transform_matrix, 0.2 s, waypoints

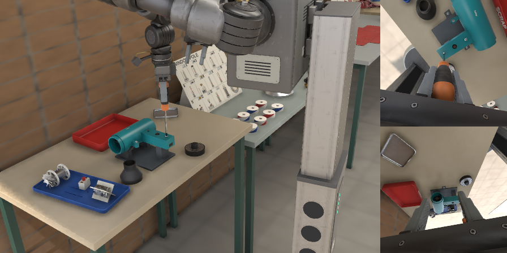R 470 -311 259, 0 53 -85, -100 0 0, 54. L 415 42 248, 0 2 -100, 54 -84 -2, 29. Base. Camera -284 1199 791, 42 -80 -44, -90 -44 -4
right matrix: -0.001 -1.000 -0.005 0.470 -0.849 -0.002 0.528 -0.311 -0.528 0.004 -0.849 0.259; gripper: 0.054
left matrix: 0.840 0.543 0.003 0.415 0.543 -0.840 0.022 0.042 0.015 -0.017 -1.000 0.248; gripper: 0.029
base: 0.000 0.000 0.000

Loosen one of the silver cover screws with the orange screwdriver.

right matrix: -0.002 -1.000 -0.004 0.471 -0.850 -0.001 0.528 -0.311 -0.528 0.004 -0.850 0.259
left matrix: 0.448 0.894 -0.007 0.415 0.894 -0.447 0.014 0.042 0.009 -0.013 -1.000 0.246; gripper: 0.000
